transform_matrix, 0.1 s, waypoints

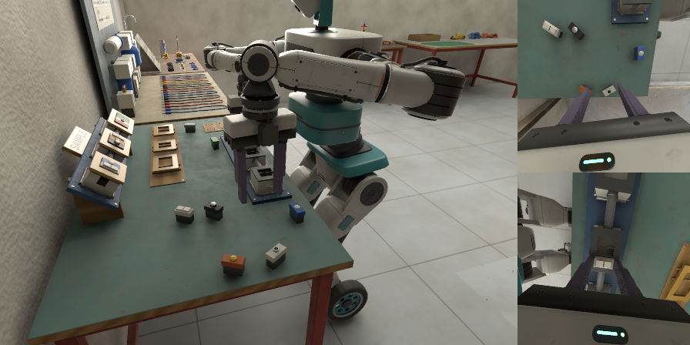R 319 7 77, 0 0 -100, 100 -4 0, 53. L 423 436 160, 0 0 -100, -100 -9 0, 68. Base. Camera 595 950 508, -27 -83 -49, -95 32 -1
right matrix: 0.044 0.999 0.004 0.319 0.999 -0.044 0.003 0.007 0.003 0.004 -1.000 0.077; gripper: 0.053
left matrix: 0.089 -0.996 0.003 0.423 -0.996 -0.089 0.001 0.436 -0.001 -0.003 -1.000 0.160; gripper: 0.068
base: 0.000 0.000 0.000

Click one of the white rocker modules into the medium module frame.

right matrix: 0.043 0.999 -0.002 0.319 0.999 -0.043 -0.002 0.007 -0.002 -0.002 -1.000 0.077; gripper: 0.062
left matrix: 0.354 -0.935 0.002 0.410 -0.935 -0.354 0.001 0.470 0.000 -0.002 -1.000 0.103
base: 0.000 0.000 -0.001
